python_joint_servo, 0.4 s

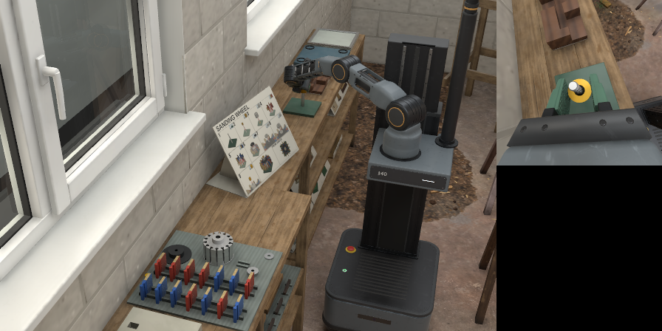R joints 122 70 50 -62 55 -78, -415 -500 119, -78 12 -62, 15 99 0, 35. Torso joints 489. Base. Camera 2344 109 1437, -81 -26 -53, -30 95 0
arm.servo_j([2.133, 1.217, 0.866, -1.082, 0.957, -1.360])
arm.gripper.move(0.035)
torso.move(0.489)
base.move(0.000, 0.000, 0.000)

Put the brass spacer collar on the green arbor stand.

arm.servo_j([2.133, 1.335, 0.795, -1.115, 0.934, -1.307])
arm.gripper.move(0.000)
